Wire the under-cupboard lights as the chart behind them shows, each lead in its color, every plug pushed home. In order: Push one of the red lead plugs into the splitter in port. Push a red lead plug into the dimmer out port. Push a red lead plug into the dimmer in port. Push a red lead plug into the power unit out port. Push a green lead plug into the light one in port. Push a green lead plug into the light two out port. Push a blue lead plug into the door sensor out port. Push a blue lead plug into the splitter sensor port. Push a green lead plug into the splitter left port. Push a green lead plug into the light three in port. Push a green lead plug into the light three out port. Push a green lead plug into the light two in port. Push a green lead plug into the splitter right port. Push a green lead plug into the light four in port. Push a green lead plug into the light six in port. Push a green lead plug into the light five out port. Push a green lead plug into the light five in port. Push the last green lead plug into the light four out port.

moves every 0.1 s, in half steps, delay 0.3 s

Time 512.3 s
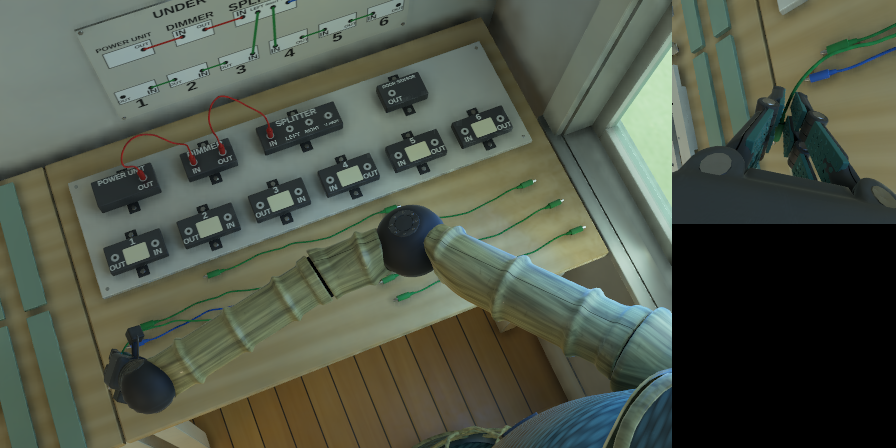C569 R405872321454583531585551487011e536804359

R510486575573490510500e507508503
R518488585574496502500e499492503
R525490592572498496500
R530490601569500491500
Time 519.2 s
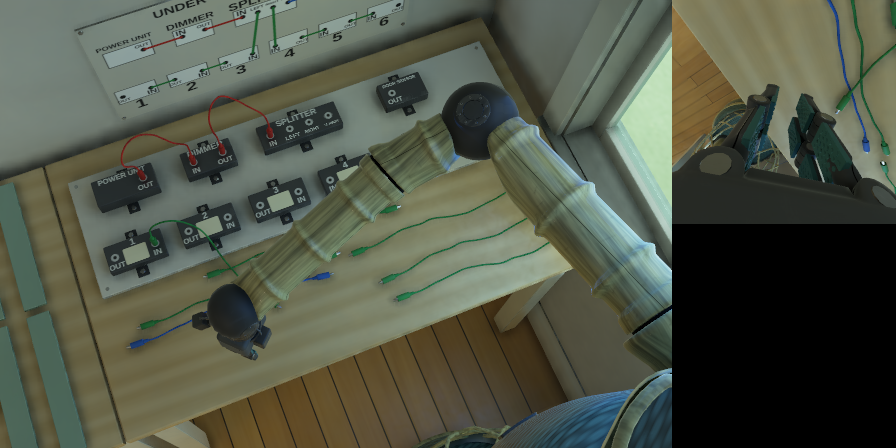C569 R466868331499600501539499592024e559766393

hold
hold
hold
R504504523500502500500
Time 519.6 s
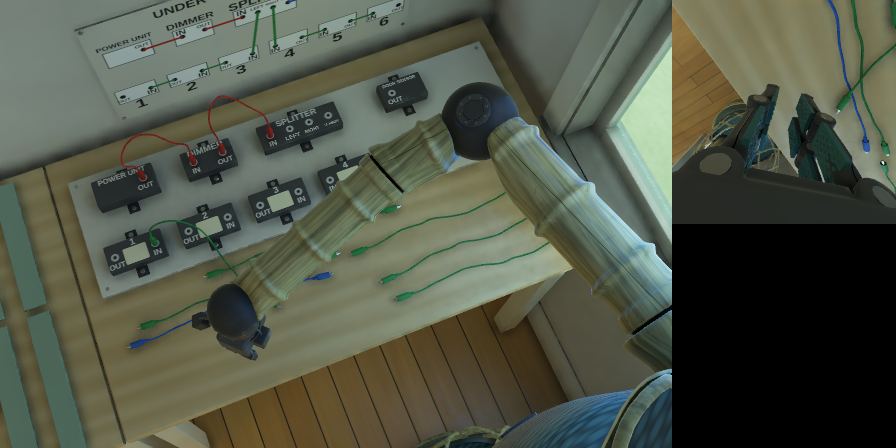C569 R466868331500600501539499592024e559766393

R509508550500504500503
R511516577500506500500
R508526591500508500515
R503532587500508500500
R500532570500506500500
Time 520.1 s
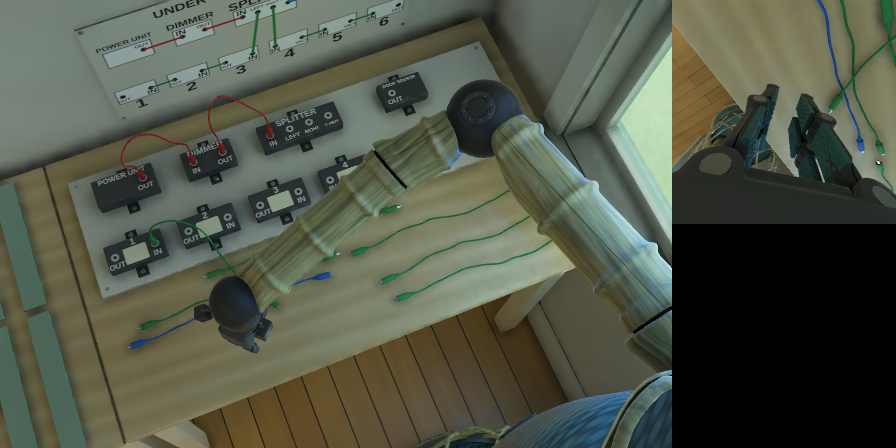C569 R467868336500600501541499591027e562766394

R499530545500504500500
R500524523
R502514511
hold
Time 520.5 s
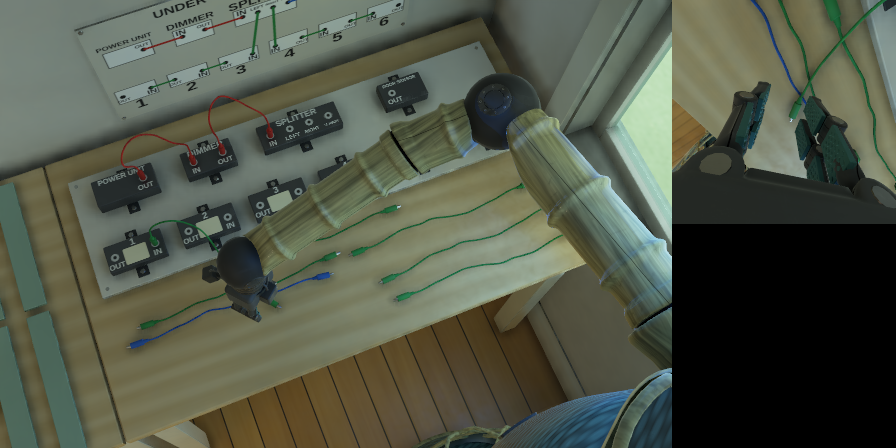C569 R467875355500600500546500589042e569769398

hold
hold
R502516503501506502478
R505530509501510502500
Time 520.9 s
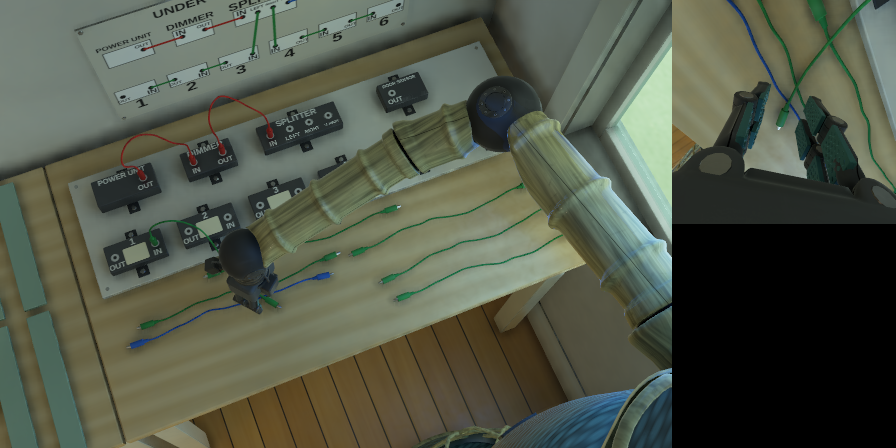C569 R468878358500600500546500589042e570771398

R505530509500508500500
R502520503500504500500
R500516500
R500514500
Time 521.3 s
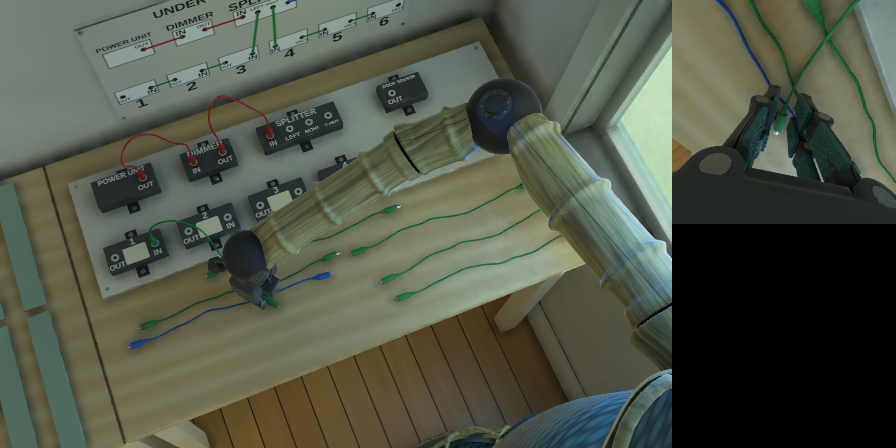C569 R468882359499600501550500586020e570773398

R500510500
R500506500
hold
R499502498500500500480
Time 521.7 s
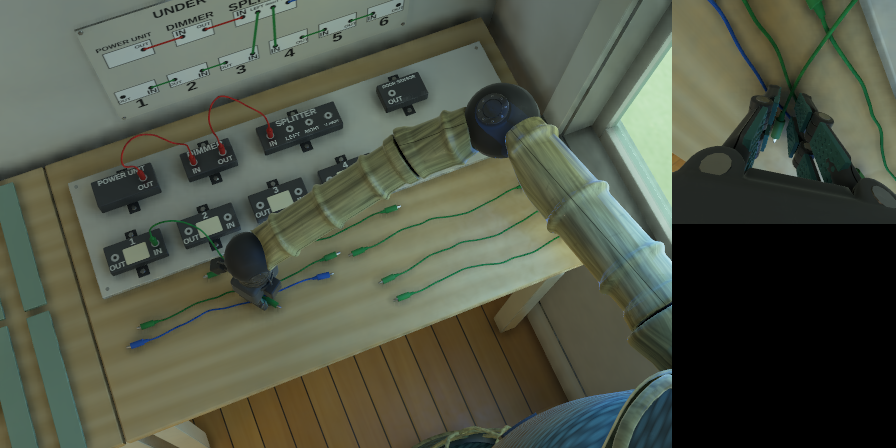C569 R468886360499600501551500586020e570776398

hold
hold
hold
hold
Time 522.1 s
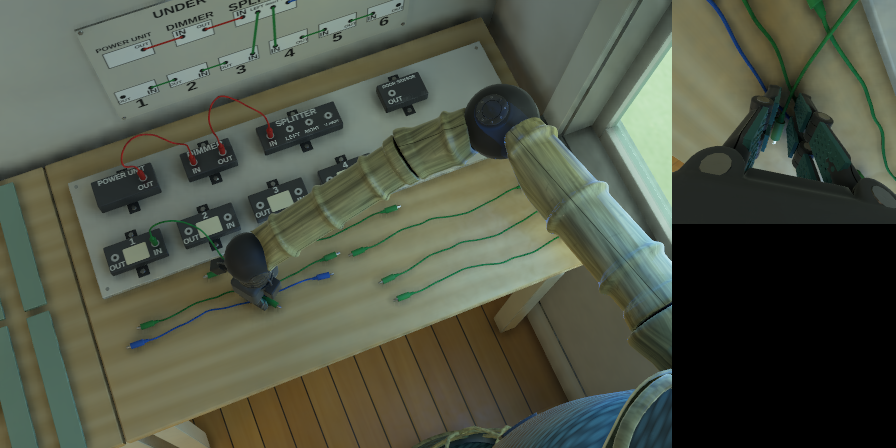C569 R468886360499600501551500586019e570776398

hold
R498478501503502501500
R494456506508504502500e500472504
R485444514525514506500
R479446520543526509500
